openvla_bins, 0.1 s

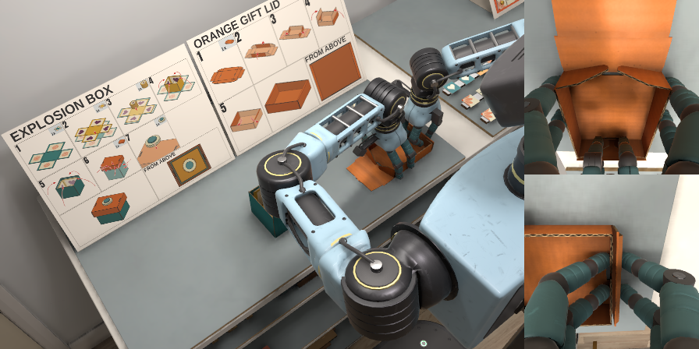R 372 -94 1286, 13 56 82, 78 -56 26, 5, tips 18 -8 131, 19 14 131, -19 13 131, -19 -9 130. L 295 -47 1254, 24 47 85, -60 -62 51, 94, tips 19 56 133, 19 -54 134, -19 -52 133, -19 55 134. Base. Camera 1870, -8 -60 -80

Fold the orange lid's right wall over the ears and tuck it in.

132 122 124 127 126 129 50 128 121 128 128 134 128 128 134 128 128 121 128 128 128 128 128 128 128 181 128 128 128 128 128 128 128 128 128 128 128 128 128 128 128
